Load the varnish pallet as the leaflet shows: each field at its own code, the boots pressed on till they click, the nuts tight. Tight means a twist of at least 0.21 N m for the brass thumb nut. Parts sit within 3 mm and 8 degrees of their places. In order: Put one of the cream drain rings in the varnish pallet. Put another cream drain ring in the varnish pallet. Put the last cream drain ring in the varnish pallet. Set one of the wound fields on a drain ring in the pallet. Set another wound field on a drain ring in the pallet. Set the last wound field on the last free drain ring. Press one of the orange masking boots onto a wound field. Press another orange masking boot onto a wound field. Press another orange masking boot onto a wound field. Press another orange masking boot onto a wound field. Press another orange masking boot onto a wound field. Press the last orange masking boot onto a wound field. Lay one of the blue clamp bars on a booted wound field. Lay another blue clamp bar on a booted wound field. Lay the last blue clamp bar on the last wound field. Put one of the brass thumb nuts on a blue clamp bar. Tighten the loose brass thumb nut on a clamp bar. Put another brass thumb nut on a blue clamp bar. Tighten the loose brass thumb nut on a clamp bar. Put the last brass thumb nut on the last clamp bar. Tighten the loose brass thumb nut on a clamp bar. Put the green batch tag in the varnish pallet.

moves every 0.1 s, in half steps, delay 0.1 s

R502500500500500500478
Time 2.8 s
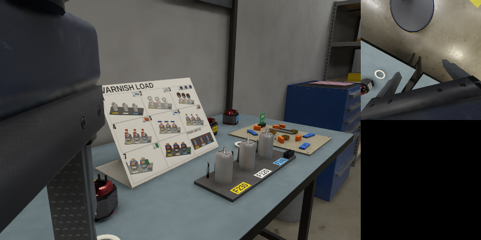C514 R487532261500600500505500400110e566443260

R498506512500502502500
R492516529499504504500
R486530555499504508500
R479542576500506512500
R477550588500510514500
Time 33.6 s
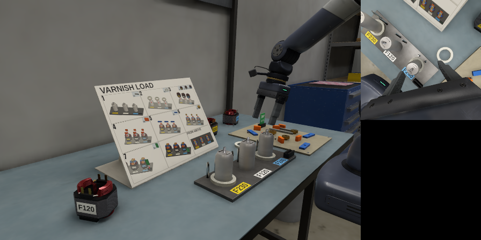C514 R572555448474596494476500597088e624441403

R495504532509466483500
R497506532509468483500
R497506532511468483500
R495508532512466484500
R494510529512468486500
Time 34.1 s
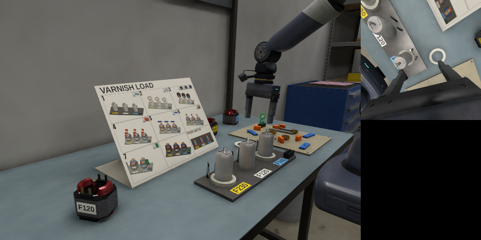C514 R571557458494600496444500583088e616443411

R496516528514468486500
R496520528514466488500
R494524525516466488500
R494528525516466488500
R493532521516468490500
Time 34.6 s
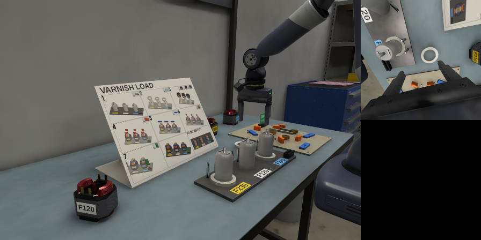C514 R569561466506599509421500561088e609446416

R493536521518468490500
R491542519519466493500
R491544517519466493500
R491544517519468495500
R491542517519470497500
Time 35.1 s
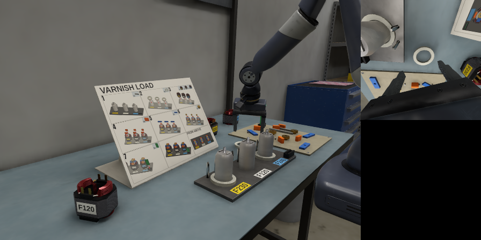C514 R567572471509596528405500532088e600450420

R492532511514478498500
R495518505508486499500
R499508504504492499500
R502504502
hold
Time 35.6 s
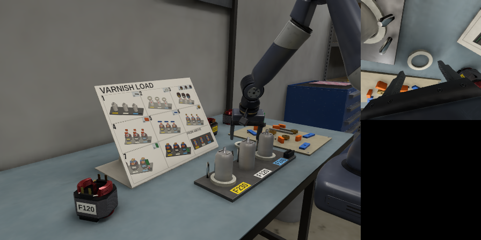C514 R565580474505592539401500514088e595453423

hold
hold
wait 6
R499512496502498500500
R497524495
R498526498
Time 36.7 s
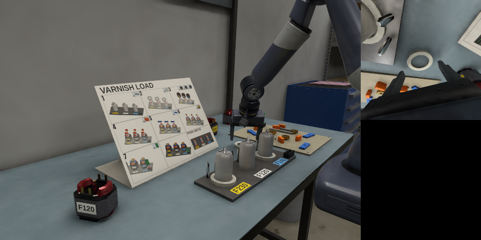C514 R564581474505591540401500514088e594454423

R500522498
hold
hold
R502500500
R502500500500500500467
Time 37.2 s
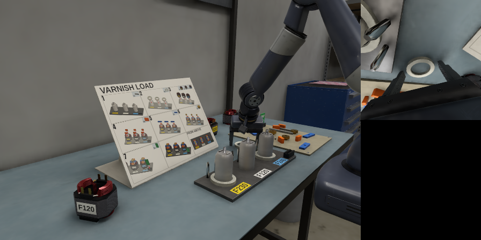C514 R564586473505591540401500513088e591457425

hold
hold
hold
hold
hold
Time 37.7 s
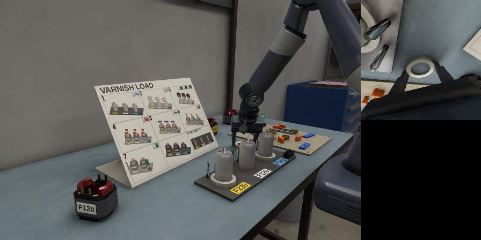C514 R564586473505591540401500513068e591457426

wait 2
R500476498500498500500
R499450494500494500500
R489426478500490500500
R480414459500486500500
R467424435500484500500
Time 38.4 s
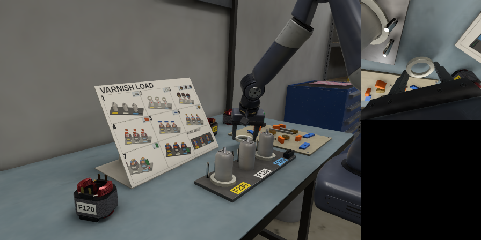C514 R563576471503591541400500509068e597451419

R460444417500484500500
R461456407500484500500
R470460401498482500500
R481462398498482500500
R489462395498482500500
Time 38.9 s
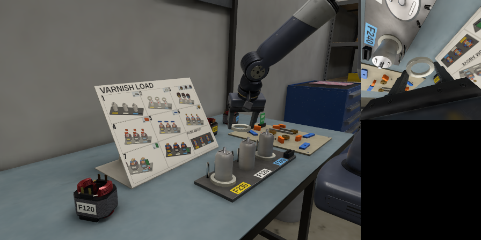C514 R553560449497591541400500493068e607444403

R499468397498482500500
R504476404500484500500
R506496432500488500500
R504510462498492500500
R502512486
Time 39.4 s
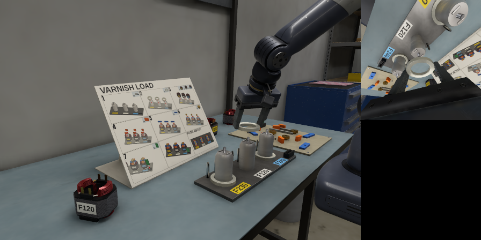C514 R552553423491591541403500477068e618441394

R501506494
R500504498500498500500
hold
R502500500
hold
